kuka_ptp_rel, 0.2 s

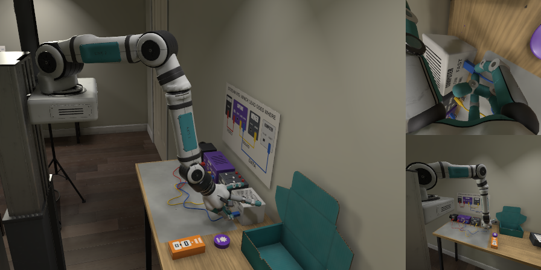R joints 34 74 95 -45 -31 -130, 607 -262 44, 63 1 -77, -63 59 -51, 89, tips 0 -124 123, 14 -1 143, -12 -17 93, -4 12 143, -112 -36 129. Torso joints 947. Base. Camera 179 -1149 745, 30 88 -37, 95 -30 5

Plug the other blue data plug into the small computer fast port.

PTP_REL {A1 0.08, A2 0.32, A3 -0.86, A4 -0.76, A5 0.38, A6 0.80}
GRIP(74.4)
